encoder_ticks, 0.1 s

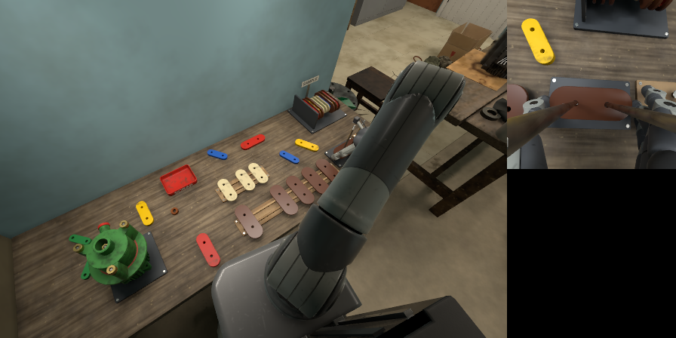R joints 62 55 -1 87 36 42 -32, 473 -529 38, 46 4 -89, 18 -98 5, 142, tips 0 -84 176, 30 95 177, 0 81 179, -30 95 177. Torso joints 794. Base. Head -23 55. Camera 7 128 852, 53 -22 -82, -39 -92 0
2749,2671,2041,3042,2457,2524,1683,142,0,-84,176,30,95,177,0,81,179,-30,95,177,794,0,0,2048,1788,2673

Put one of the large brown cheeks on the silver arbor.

2747,2663,2038,3045,2453,2530,1687,146,0,-87,176,30,95,177,0,82,179,-30,95,177,794,0,0,2048,1788,2673
